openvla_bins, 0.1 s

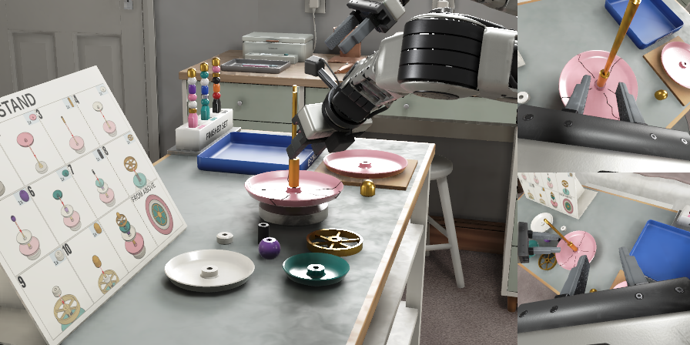R 148 -238 1488, -71 70 -8, -37 -27 89, 46. L 78 -39 1330, -38 42 82, 87 -15 48, 39. Base. Camera 484, 0 -96 -30

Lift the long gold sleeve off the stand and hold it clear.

128 128 128 128 128 128 106 125 131 135 128 129 128 91 128 128 128
